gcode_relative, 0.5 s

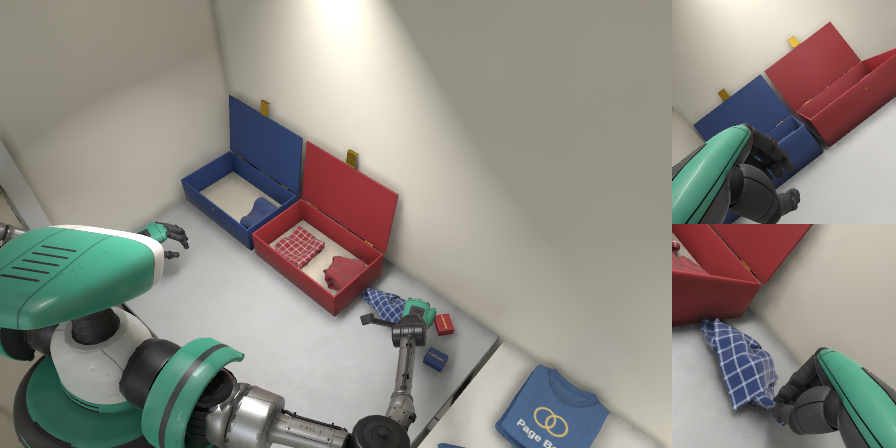R 547 -421 52, 19 3 -98, 97 13 19, 0, tips 13 41 125, 17 51 126, 4 48 126, -12 47 122, -27 49 109. L 449 233 107, 47 -28 -84, -75 37 -54, 20, tips 15 -29 124, 21 -64 126, 4 -65 125, -13 -65 122, -28 -66 109. Base. Camera -188 -598 1205, 61 32 -73, 46 -89 -1

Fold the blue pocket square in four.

T1 G91 G1 X0.2 Y6.3 Z22.0 A-0.2 B0.5 C0.0 S0.0
T2 G91 G1 X0.0 Y0.0 Z0.0 A0.0 B0.0 C0.0 S20.9
